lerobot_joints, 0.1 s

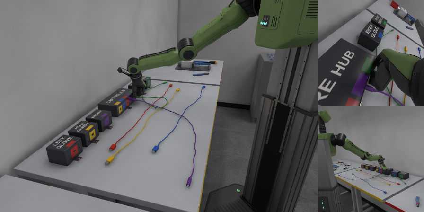R joints 37 30 35 -84 115, 491 -522 23, 20 12 -97, -67 -70 -22, 0, tips 14 38 104, 18 57 108, 6 45 63, -10 43 56. Torso joints 842. Base. Camera 823 639 517, -35 -84 -41, -92 38 -1
{"j1.pos": 37.4, "j2.pos": 29.9, "j3.pos": 35.4, "j4.pos": -84.0, "j5.pos": 114.5, "grip.pos": 0, "thumb_x.pos": 13.5, "thumb_y.pos": 38.2, "thumb_z.pos": 104.1, "index_x.pos": 18.5, "index_y.pos": 57.0, "index_z.pos": 107.6, "middle_x.pos": 6.4, "middle_y.pos": 44.8, "middle_z.pos": 62.5, "ring_x.pos": -10.3, "ring_y.pos": 42.8, "ring_z.pos": 55.6, "t1.pos": 841.9, "forward.pos": 0.0, "left.pos": 0.0, "turn_left.pos": 0.0}

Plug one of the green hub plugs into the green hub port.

{"j1.pos": 35.9, "j2.pos": 29.9, "j3.pos": 38.3, "j4.pos": -85.7, "j5.pos": 114.5, "grip.pos": 0, "thumb_x.pos": 21.8, "thumb_y.pos": 61.4, "thumb_z.pos": 86.5, "index_x.pos": 25.5, "index_y.pos": 31.3, "index_z.pos": 86.7, "middle_x.pos": 6.4, "middle_y.pos": 44.9, "middle_z.pos": 62.5, "ring_x.pos": -10.2, "ring_y.pos": 42.0, "ring_z.pos": 56.0, "t1.pos": 841.8, "forward.pos": 0.1, "left.pos": 0.0, "turn_left.pos": 0.0}
